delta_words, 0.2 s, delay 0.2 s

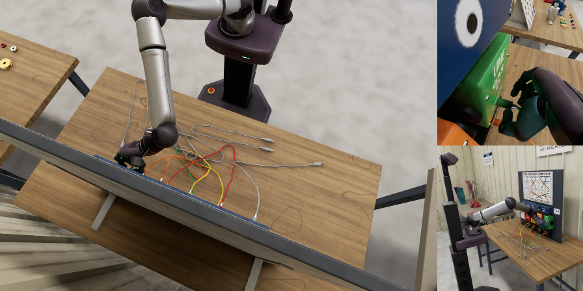R -302 849 243, -19 88 -43, -91 0 41, 13, tips 17 27 106, 17 67 107, 6 43 73, -10 41 63, -22 39 58. Base. Camera 998, 0 93 37, 100 0 0

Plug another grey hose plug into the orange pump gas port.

R right 26 up 25 away 72 tipaway 1 cw 18 tipright 1t500500500i500500500m500500502r500499502l500500501 B500500500
